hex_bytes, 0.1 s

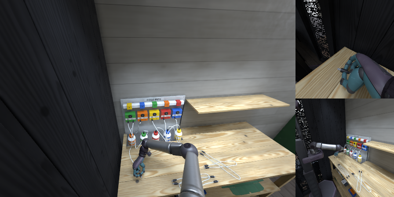R -56 882 387, 25 85 -47, -89 0 -46, 1, tips 18 35 106, 19 57 108, 6 45 63, -10 42 56, -22 42 51. Base. Camera 926, 0 47 88, 100 0 0

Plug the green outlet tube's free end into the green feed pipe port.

84E7F978C800800800FFE800800800800800800800800800800800800800800800800800800
